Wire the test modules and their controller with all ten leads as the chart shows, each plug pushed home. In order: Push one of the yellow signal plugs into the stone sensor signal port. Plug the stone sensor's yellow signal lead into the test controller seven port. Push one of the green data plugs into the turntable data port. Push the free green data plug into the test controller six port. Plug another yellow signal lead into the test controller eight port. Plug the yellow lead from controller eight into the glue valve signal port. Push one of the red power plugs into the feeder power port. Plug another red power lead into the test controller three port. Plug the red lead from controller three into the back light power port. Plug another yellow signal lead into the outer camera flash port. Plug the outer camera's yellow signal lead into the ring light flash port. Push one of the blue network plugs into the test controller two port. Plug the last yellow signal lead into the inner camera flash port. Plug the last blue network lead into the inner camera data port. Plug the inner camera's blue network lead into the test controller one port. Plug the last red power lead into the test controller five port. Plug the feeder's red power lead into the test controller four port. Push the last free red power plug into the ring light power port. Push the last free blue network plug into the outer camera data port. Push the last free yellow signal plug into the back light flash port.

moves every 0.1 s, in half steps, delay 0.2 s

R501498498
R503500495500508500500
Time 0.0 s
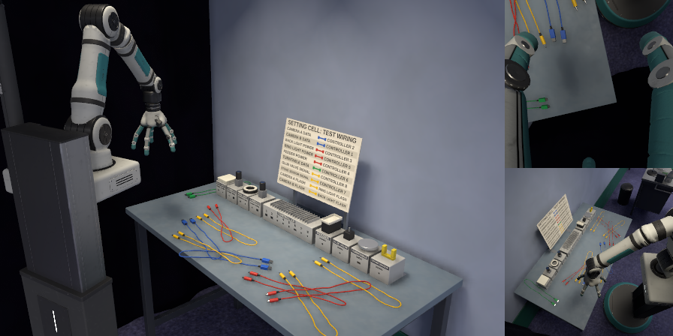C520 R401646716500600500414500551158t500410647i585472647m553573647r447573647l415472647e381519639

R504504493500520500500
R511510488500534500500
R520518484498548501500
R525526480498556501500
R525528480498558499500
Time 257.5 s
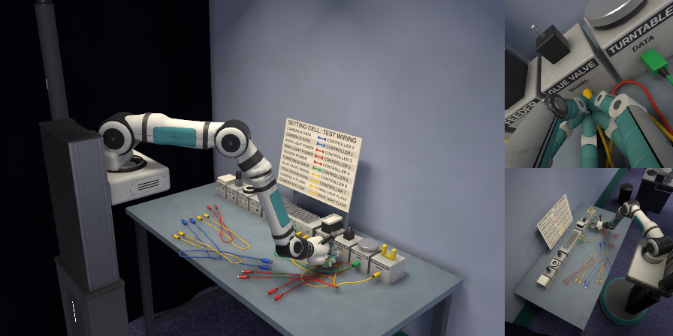C520 R574722628569544558466590472007t500489647i512496648m507509647r494509647l488496648e487603597

R503498503m486493493r513494493
hold
R504498505
R504496505
Rm486494492
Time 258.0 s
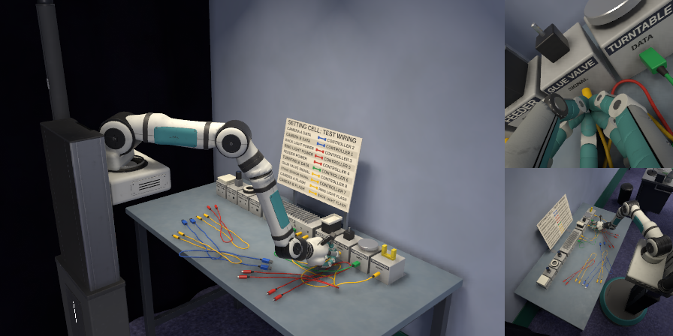C520 R573722628569543558467590472005t500489647i512496648m506508647r494508647l488496648e487603596

Rt500500499i500501499m487495492r512496493l500500499
Rt500496499i503499499m489499493r510500493l497499499
R501496504t500493499i506498499m492503493r507504494l494498499
Rt500490500i509498500m495507495r504508495l491498500
Rm497507495r503508496
R498498501i505499500m498507497r502508497l495499500
Rm499506499r502506499
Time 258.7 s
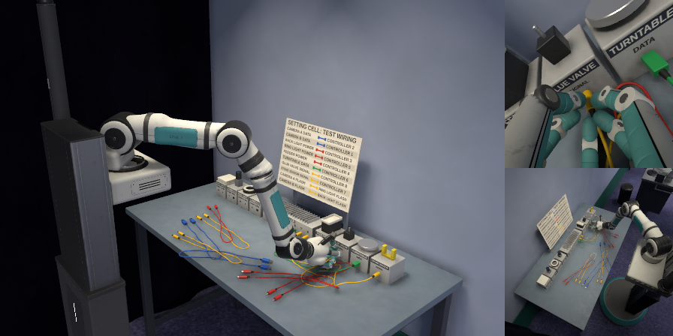C520 R574722628569542559468591472017t500480646i518494647m507513643r493513644l482494647e487603596

R496500499m500505501r501505501
Rm501504502r501505502
Rm502503503r500505502
R496500499m502503503r499504503
R496496499m502503503r498503503
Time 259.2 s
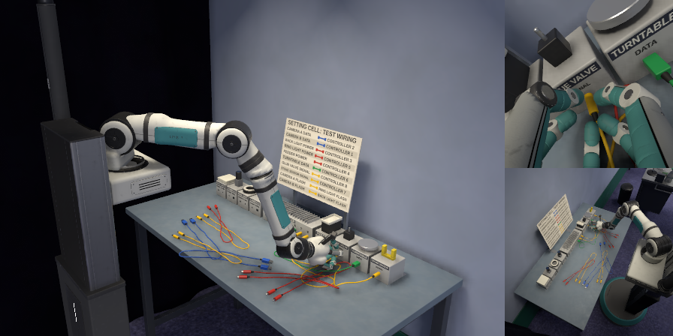C520 R575722629569542559468591472026t500477647i521493647m508518643r491519643l479493646e487604597

R496486499m502501502r498502503
R493474496m503498501r497498501
R487464491t500502500i498500500r497497500l501500500
R476454482t500504500i496501500m500495500r500494500l504501500
R467444474500496500500t500501500i499500500m500499500r499498500l501500500
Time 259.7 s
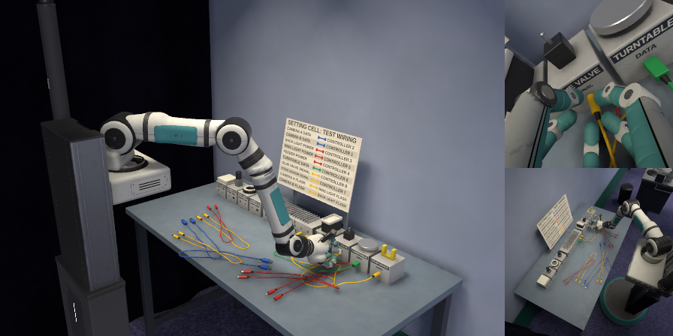C520 R574719628569542559468591472030t500477647i521493647m512520646r488521647l478493646e487601596

R463448474497480503500t500504498i494502497m497495497r503494497l506502497
R463456475493464506500t500501500i499500500m499499500r501498500l501500500
R458468473492452509500t500501500i499500500m500499500r501499500l501500500
R449478469490446507500t500503498i496501498m498496498r503496498l504501498
R445488469488442508500t500508496i489504494m494491494r507491494l511504494
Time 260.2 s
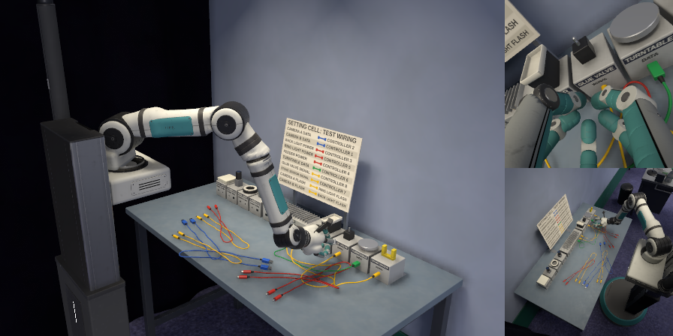C520 R565706622557546568471589464022t500482646i517494646m511516646r489515646l482494646e484587590

R443492469487442506500t500509496i488504494m493490494r507490494l512504494
R441498470487442506500t500505498i492503496l508503496
R439500470487442504500t500494504i508498505m505507505r496506505l493498505
R439502472484442503500m504506505
R439504472484442501500
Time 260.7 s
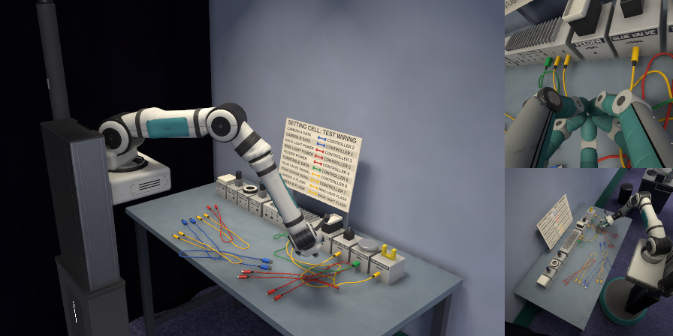C520 R549705614515557581490582444007t500488643i510497642m507509642r494509642l490497642e482586581

R440508474485442500500i503499501r498502501l497499501
R438510475487442498500
R439510477486442496500
R441510478486442496500
R441514478486442496500
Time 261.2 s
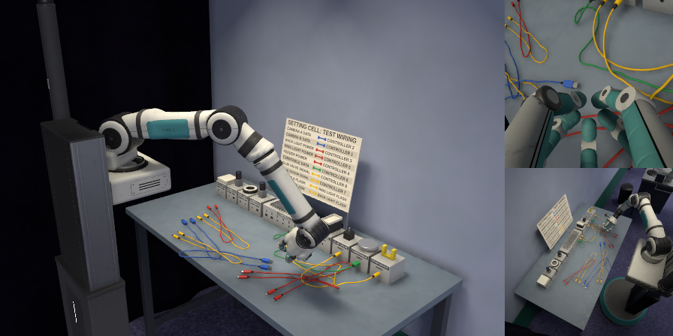C520 R532707607476567570523574437020t500482647i517495647m511515647r489515647l483494646e482588581

R440516480488442493500
R443520484489442491500
R448520486491444490500
R460518493491454492500
R475516499494468493500
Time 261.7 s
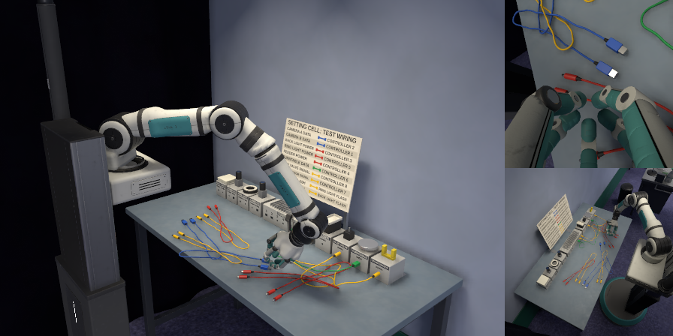C520 R517712601451576543557565450020t500482647i518495647m511515647r489515647l483494646e484586587

R486510502497482497500
R494502500
hold
hold
R484512517500482500500t500499500i501499500m501501500r499501500l499500500
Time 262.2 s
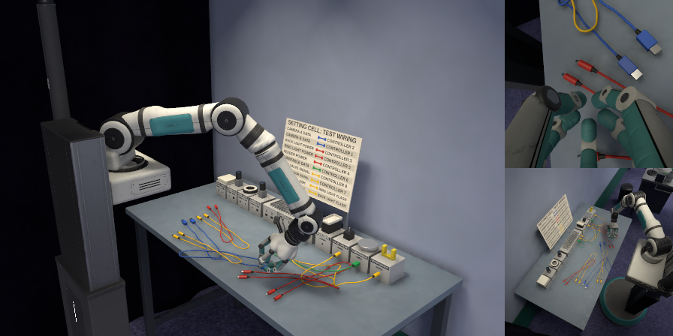C520 R512715600446579530569562461020t500482647i518495647m511515647r489515647l483494646e484585592

R470526534500462500500t500498500i502499500l498499500
R463534544500454500500r499501500
R463532543500454500500
R462532541499454498500
R465532538499456498500
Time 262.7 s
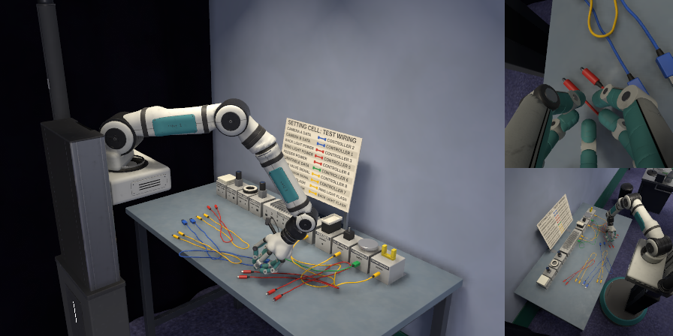C520 R507720607440579516576562480023t500480647i519494647m512516647r488516647l481494646e486587599

R476528524500472500500
R488522508
R496512499
R496508499r500502501
Rm501504501
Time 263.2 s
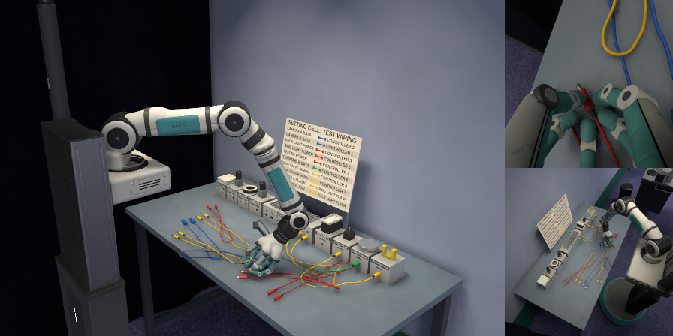C520 R501728612438579500579562500021t500480647i519494647m511514646r489514646l481494646e486591610

Rt500503500i498501500m499503502r500503502l501501500
Rt500506500i495502500m498500502r502500502l505502500
Rt500506500i492503500l508503500
R496504499t500506500i495502500m497499502r503499502l505502500
Rt500505499i494502499m497499501r503499501l505502499
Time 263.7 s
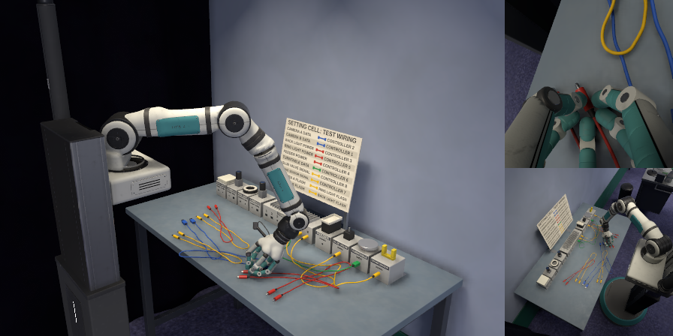C520 R501728613439579500579561500014t500484647i517495647m510511645r490511645l483495647e487591610

Rt500504498i495501498m497499499r503499499l504501498
Rt500507496i491503495m494496496r506495496l509503495
Rt500506497i491503495m494496496l509503495
Rm495496497
hold
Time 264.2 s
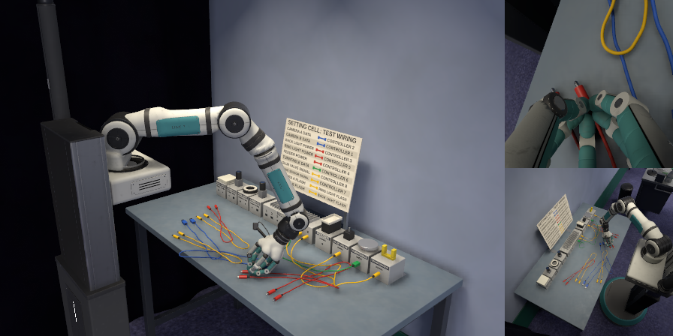C520 R501729613439579500579561500005t500490646i511496646m508508645r492508645l488496646e487592610

Rt500498500i500501500m500503501r500503501l500501500
Rt500499500i499501499m499501500r501501500l501501499
Rt500504498i493503496m495497497r505497497l506503496
R498502499m495496497r505496497l508503496
Rt500505498i492503496
Rr505496497
hold
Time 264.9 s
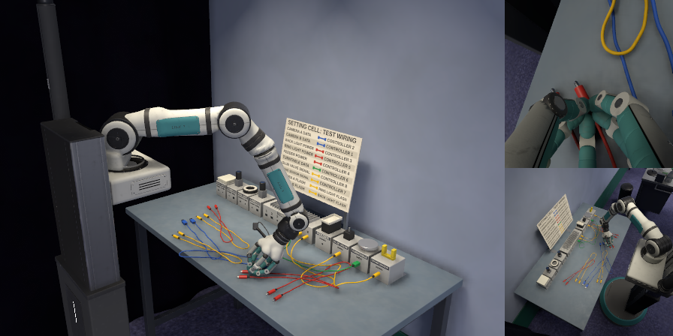C520 R501729612438579500579562500005t500490646i511496646m508508645r492508645l489496646e487592610

R496496501
R496492501
R498484499m495496497
R498474499
R498460499
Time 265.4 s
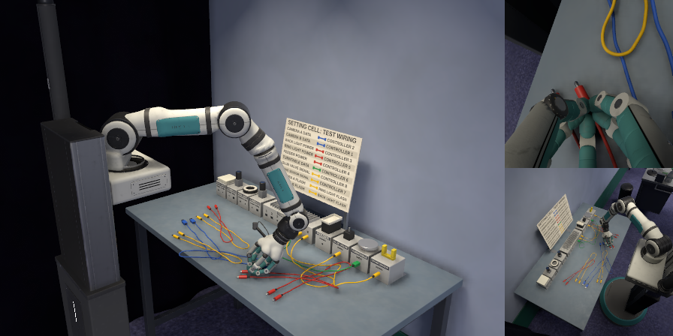C520 R501728613438579500579562500005t500491646i511496646m508508645r492508646l489496646e487591610

R500450500
R498440501
R498438501
R498456499
hold
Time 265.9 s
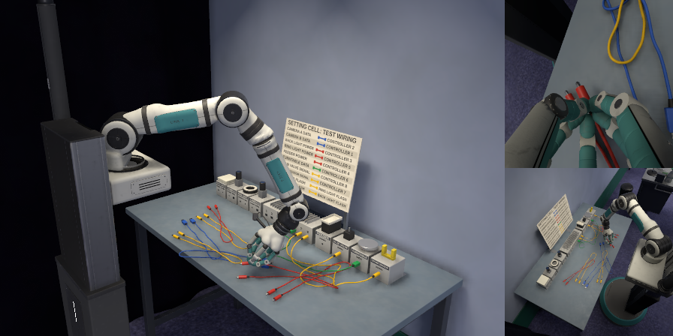C520 R501718613439579500579561500005t500491646i511496646m508508646r492508646l489496646e485582610

hold
R498500501
hold
hold
hold
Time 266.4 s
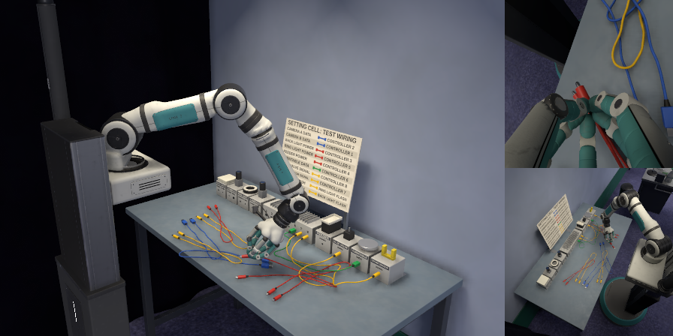C520 R501712612438579500579562500005t500491646i511496646m508508646r492508646l489496646e484577610

R498500499
hold
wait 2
R501490502500512500500
R505482503500526500500
R514478504501540502500
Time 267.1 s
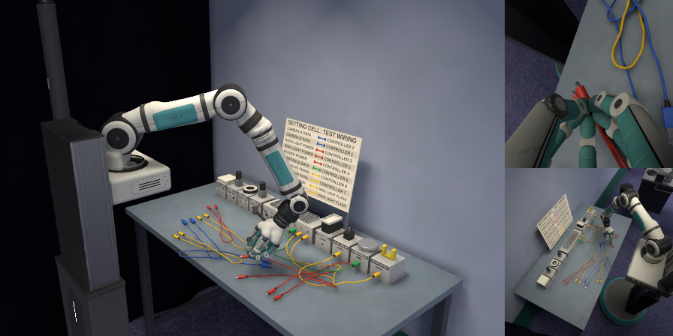C520 R501712612438579500579562500005t500491646i511496646m508508646r492508646l489496646e484577610

R524478510501550504500
R531480512501554504500
R534484515501556504500
R534486517503556503500
R536488516503556503500
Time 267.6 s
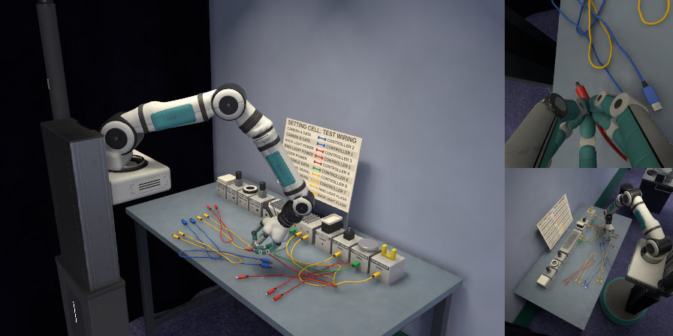C520 R506708615441578523572563472005t500491646i511496646m508508646r492508646l489496646e483576603

R538490516503556503500
R537494518505558503500
R537496520504558501500
R537496520504556501500
R538498522504556501500
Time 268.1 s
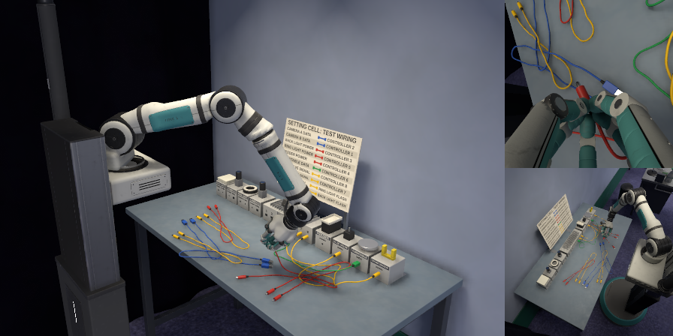C520 R517705621458575552546567442005t500491646i511496646m508508645r492508646l489496646e483576596

R540500521504556499500
R540502521504556499500
R539504524504556499500
R539506526504556499500
R539508526504556499500
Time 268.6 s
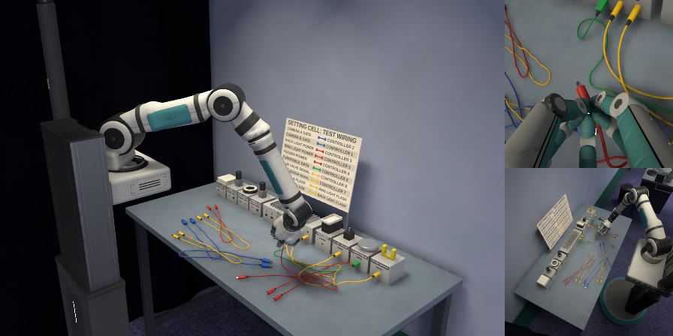C520 R529705627489572568511569429005t500491646i511496646m508508645r492508646l489496646e482574593

R540512528504558499500
R540516528503558497500
R540522530503556497500
R542528529503556497500
R541536532503554495500
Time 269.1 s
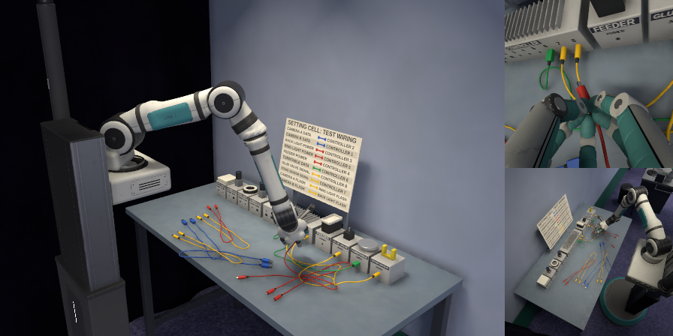C520 R542709634526570567474572435005t500491646i511496646m508508645r492508646l489496646e482573597

R538542530501552496500
R529544527501542496500
R518540520501530498500
R510526512499516498500
hold
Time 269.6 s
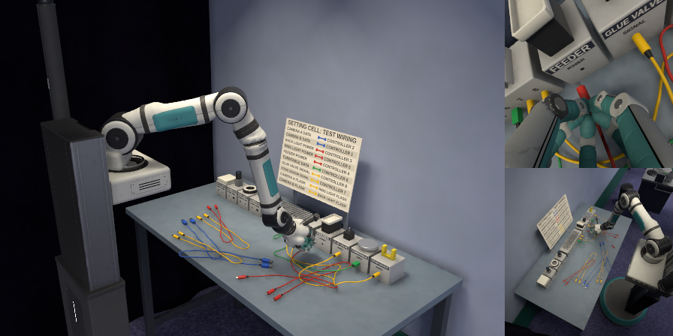C520 R554719640555567550450574455005t500491646i511496646m508508645r492508646l489496646e485580608

hold
hold
R498498501
hold
hold
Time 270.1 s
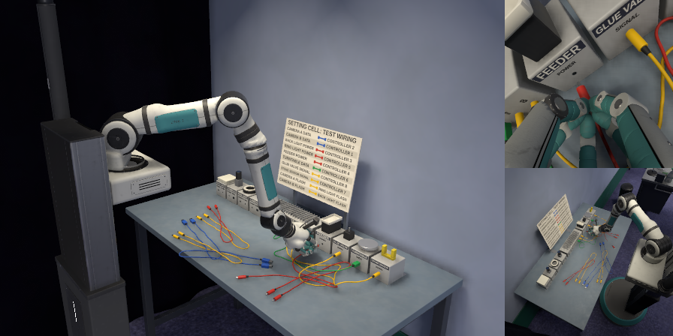C520 R555722642559567546447574459005t500491646i511496646m508508645r492508646l489496646e485584611

R500498500
hold
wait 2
R506496507
R514496512
R514498512
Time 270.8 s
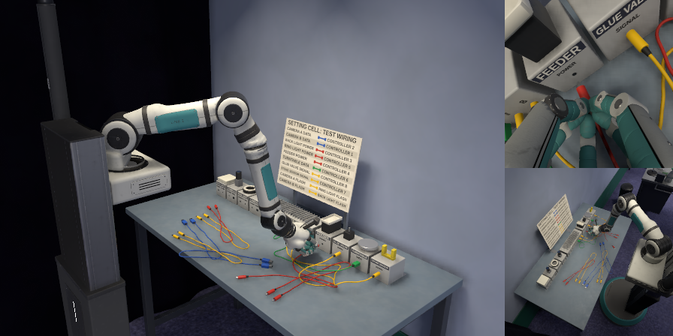C520 R556722642559567546447574459005t500491646i511496646m508508645r492508646l489496646e485584611

R509500508
R506498507
R504498505
R504496505
Rt500504498
